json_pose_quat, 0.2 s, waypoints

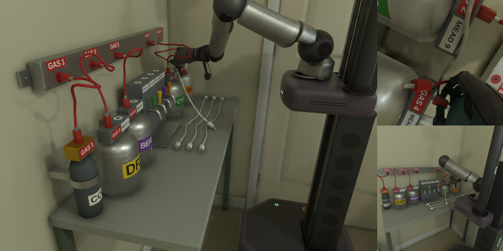R 632 -260 226, 49 -84 -25, 86 50 1, 2, tips 16 35 106, 18 59 108, 6 45 63, -10 43 56, -22 42 51. Base. Camera 251 1084 508, 22 -88 -41, -97 -24 0
{"arm": {"position": [0.632, -0.260, 0.226], "rotation": [0.533, 0.398, 0.684, -0.301], "gripper": 0.002, "thumb": [0.016, 0.035, 0.106], "index": [0.018, 0.059, 0.108], "middle": [0.006, 0.045, 0.063], "ring": [-0.010, 0.043, 0.056], "little": [-0.022, 0.042, 0.051]}, "base": [0.000, 0.000, 0.000]}

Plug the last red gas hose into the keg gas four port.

{"arm": {"position": [0.626, -0.263, 0.214], "rotation": [0.528, 0.396, 0.686, -0.306], "gripper": 0.000, "thumb": [0.021, 0.061, 0.087], "index": [0.024, 0.031, 0.088], "ring": [-0.010, 0.043, 0.055]}}
